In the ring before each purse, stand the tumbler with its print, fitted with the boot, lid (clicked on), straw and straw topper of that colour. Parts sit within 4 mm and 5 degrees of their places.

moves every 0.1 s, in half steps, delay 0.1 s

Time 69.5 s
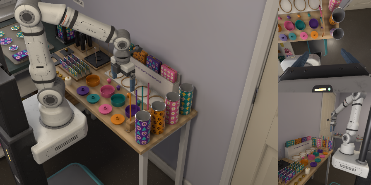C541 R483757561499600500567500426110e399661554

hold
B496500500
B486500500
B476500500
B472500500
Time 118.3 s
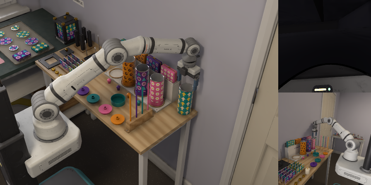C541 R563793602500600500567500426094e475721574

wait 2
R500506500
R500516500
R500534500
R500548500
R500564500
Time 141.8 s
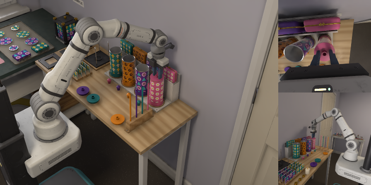C541 R525792618500600500567500426029e450697577

R498496500
R494486500
R478474503
R458472507500500500506
R432480512
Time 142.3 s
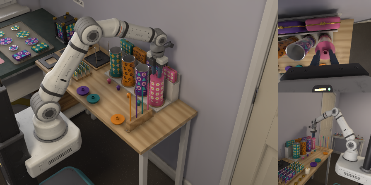C541 R524789618500600500567500426030e448696576

R412490516
R400500519
R395508521
R395520523
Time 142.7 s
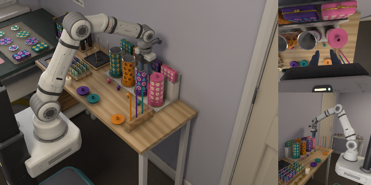C541 R507786621501600500567500426036e436689574

R397528525
R401538525
R403546525
R405550524
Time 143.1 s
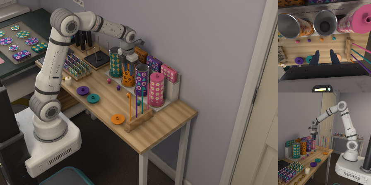C541 R485792626501600500567500426036e425684574

R407550524
R407552524
R405552524
R405550524
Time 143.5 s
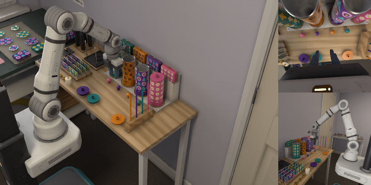C541 R465803631501600500567499426036e420684577

R405550522
R405550522
R405550522
R405550522
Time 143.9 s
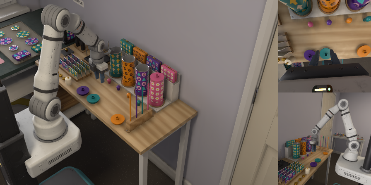C541 R445814636501600500567499426036e415685583

R409550522
R422546520
R438542516
R458532509
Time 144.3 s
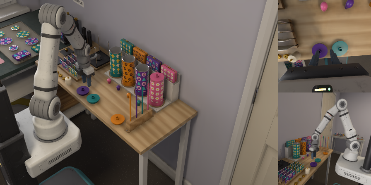C541 R427824640501600499567499426036e410688592

R476520505
R490508502
hold
R500500500
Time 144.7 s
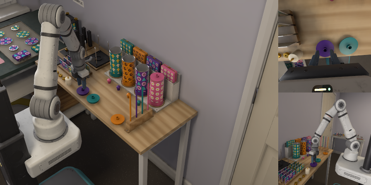C541 R421829642501600500567499426036e408690596

hold
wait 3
R502504500
R504512498
R504522498
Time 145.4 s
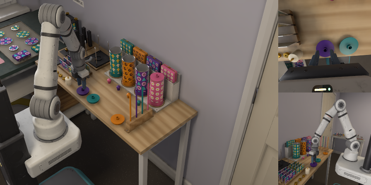C541 R421829642500600500567500426036e408690597

R502528498
R502524498
R502516500
R500508500
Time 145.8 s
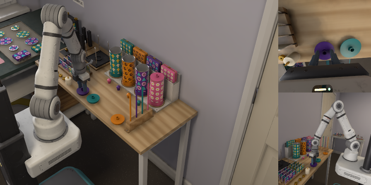C541 R421834641500600500567500426036e410692600

hold
hold
R500498500500500500464
hold
R500500500
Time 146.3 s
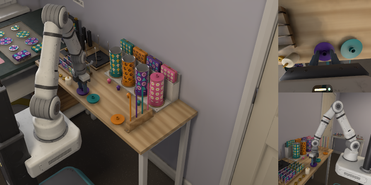C541 R421835641500600500567499426036e410693601

hold
hold
hold
R500498500
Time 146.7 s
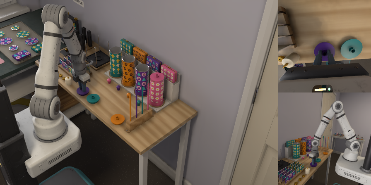C541 R422835641500600500567499426017e410693601

R500490500
R502478500
R514460500
R528444499
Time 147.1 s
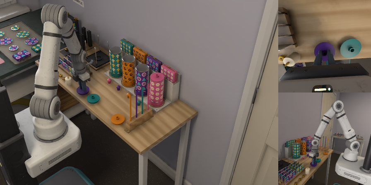C541 R422833641500600500567499426017e410692600

R548430501
R566424500
R576422502
R578424500
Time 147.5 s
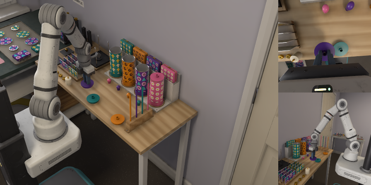C541 R431820642500600500567500426017e411686589

R580424502
R582424502
R582426502
R582428502
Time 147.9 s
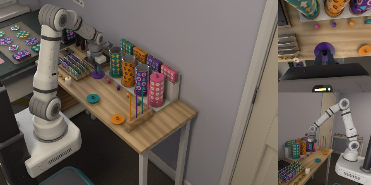C541 R448803642500600500567500426017e414684581

R586432502
R590438502
R596452505
R602464509
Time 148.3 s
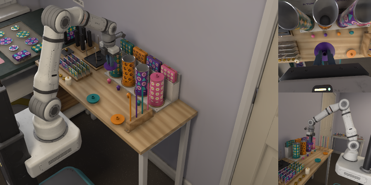C541 R466789642500600500567500426017e418683578

R606480513
R604490513
R590498512
R574502510
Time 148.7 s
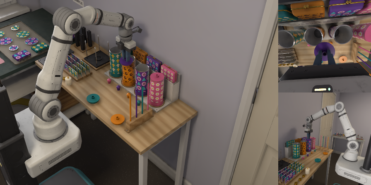C541 R487784645500600500567500426017e429689583

R550506507
R530508503
R512506502
hold
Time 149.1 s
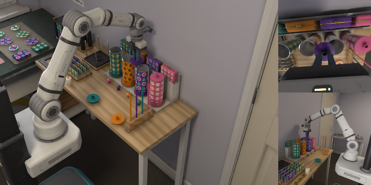C541 R499785646500600500567500426017e436693586

hold
hold
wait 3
R506500492
R514500484
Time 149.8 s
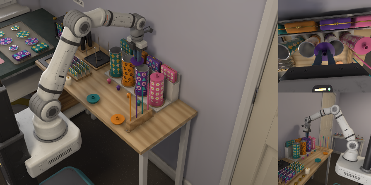C541 R499785646500600500567500426017e436694586

R523500473
R531502465
R527508467
R519516477
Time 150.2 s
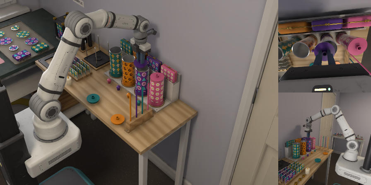C541 R505786641500600500567500426017e438694584

R508520490
R502522496
R500520500
R500518500
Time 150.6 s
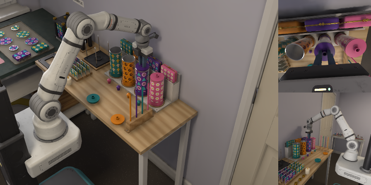C541 R506790638500600500567500426017e440694584

R500510500
hold
R500506500
hold
R500508500
R500516500
R500524500
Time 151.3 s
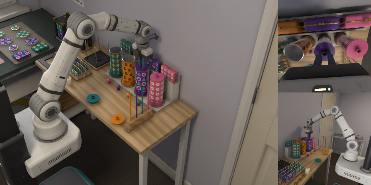C541 R506791639500600500567500426017e440695584

R500532500
R500540500
R500540500
hold
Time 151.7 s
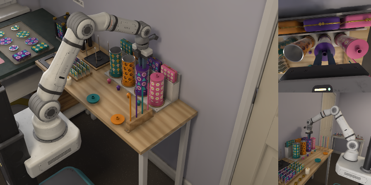C541 R506792639501600501567500426017e441695585

hold
R500532500
R500522500
R500514500
R500506500498500502513
R500504500
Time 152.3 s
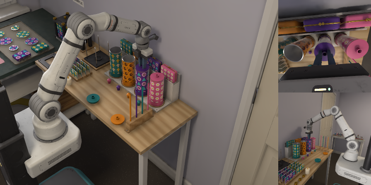C541 R506792639500600500567500426017e441695585

R500504500500500500500
hold
R498502500
R498494500
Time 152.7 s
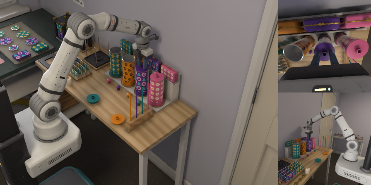C541 R506792639500600500567500426029e441695585

R498484496
R492478484
R481478468500500500506
R467488449
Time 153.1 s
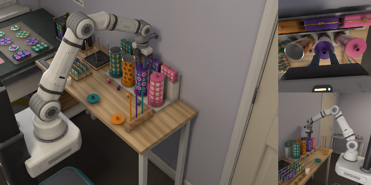C541 R506789637500600500567500426030e439694583

R456498431
R448508415
R444516409
R442528409
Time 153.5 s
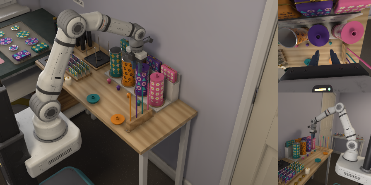C541 R497788624500600500567500426036e431687574

R446540413
R452554417
R456566423
R458576429
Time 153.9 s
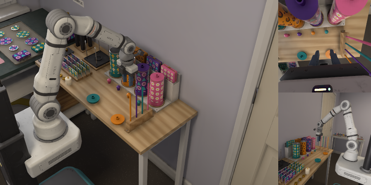C541 R486796606500600501567500426036e423682565

R462580435
R466584439
R468584443
R475578453
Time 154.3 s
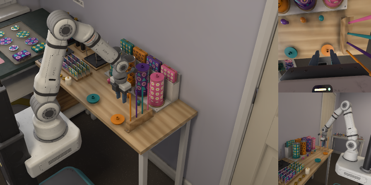C541 R478813592500600500567500426036e426682564

R481566464
R489548480
R494530490
R498514496
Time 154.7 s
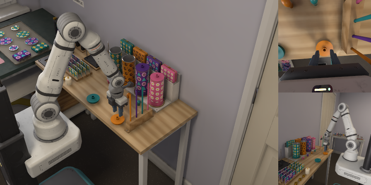C541 R473827584500600500567500426036e434686565

hold
hold
hold
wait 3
R500504502
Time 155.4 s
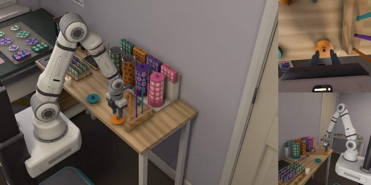C541 R473829583500600500567500426036e436686566

R500512502
R500522502
R500528502
R500526502
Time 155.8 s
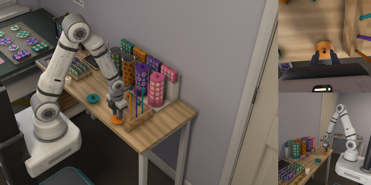C541 R473832584500600500567500426036e438688567

R500518502
hold
R500502500
hold
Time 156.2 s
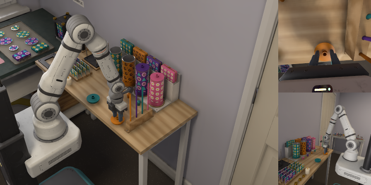C541 R473835584500600500567500426036e442690569

R500500500500500500464
hold
hold
hold
hold
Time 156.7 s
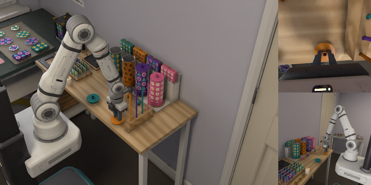C541 R473835584500600500567500426018e442690569

hold
R500494498
R500482500
R500464508
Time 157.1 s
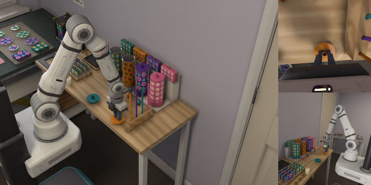C541 R473834584500600500567500426017e441690569

R505446522
R509430542
R514418560
R518414572
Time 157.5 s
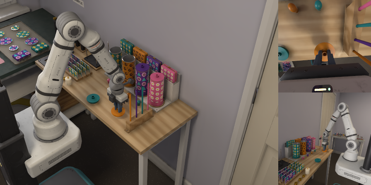C541 R475822590500600500567500426017e433685567

R520414576
R520414578
R518416578
R520418580
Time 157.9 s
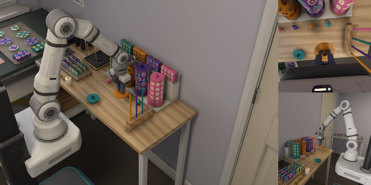C541 R479804606500600500567500426017e424682567

R522420583
R524428587
R528438593
R535456599
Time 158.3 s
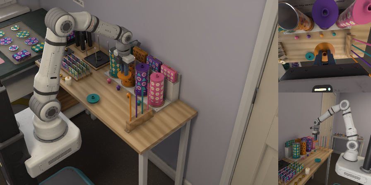C541 R483788624500600500567500426017e422682570

R539474605
R539490599
R534500587
R526508563
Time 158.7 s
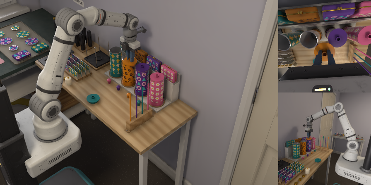C541 R491783644500600499567500426017e430689582

R517512542
R511510522
hold
hold
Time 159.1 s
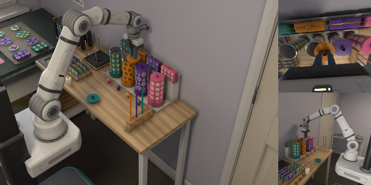C541 R495785652500600500567500426017e435694589

hold
hold
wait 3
R494500506
R486500514
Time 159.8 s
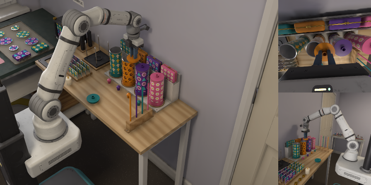C541 R494785652500600500567500426017e435694589

R475500527
R467502533
R471508531
R481516523
